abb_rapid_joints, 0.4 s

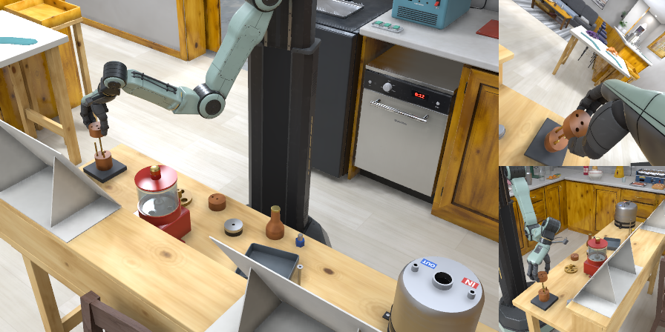R joints 40 25 100 -36 -107 53, 444 -450 183, 0 0 -100, -34 -94 0, 50, tips 20 21 149, 31 91 150, 8 90 150, -14 52 67. Torso joints 666. Base. Camera 1813 731 1237, -75 -34 -58, -41 91 -1
MoveAbsJ [40.3,24.9,100.2,-36.0,-106.6,53.4], vmax, fine, tool0;
g_MoveTo 50.4;
Set_thumb [19.7,20.7,148.7];
Set_index [31.1,90.7,150.2];
Set_middle [8.2,89.7,150.1];
Set_ring [-14.2,52.1,67.2];
Set_torso [666.0];
Set_base [0.0,0.0,0.0];

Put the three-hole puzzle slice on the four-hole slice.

MoveAbsJ [40.3,24.0,99.3,-35.7,-105.1,54.5], vmax, fine, tool0;
g_MoveTo 35.7;
Set_thumb [21.4,41.7,145.3];
Set_index [29.8,80.2,148.8];
Set_middle [8.0,79.2,147.6];
Set_ring [-14.3,52.2,67.2];
Set_base [0.3,0.0,0.0];
